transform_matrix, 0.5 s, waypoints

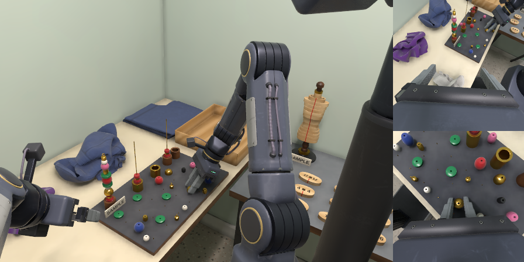R 353 -442 812, 39 32 -86, 64 -77 0, 25. L 442 -31 1028, 18 -63 -76, -96 -27 0, 110. Camera 35 284 1489, 33 -80 -51, -91 -40 3
right matrix: 0.664 0.640 0.387 0.353 0.553 -0.769 0.322 -0.442 0.503 0.000 -0.864 0.812; gripper: 0.025
left matrix: 0.208 -0.962 0.176 0.442 -0.728 -0.272 -0.629 -0.031 0.654 0.002 -0.757 1.028; gripper: 0.110

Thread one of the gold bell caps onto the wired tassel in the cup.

right matrix: 0.664 0.640 0.387 0.362 0.553 -0.769 0.321 -0.439 0.503 0.001 -0.864 0.849; gripper: 0.020
left matrix: 0.208 -0.962 0.176 0.442 -0.728 -0.273 -0.629 -0.032 0.654 0.002 -0.757 1.028
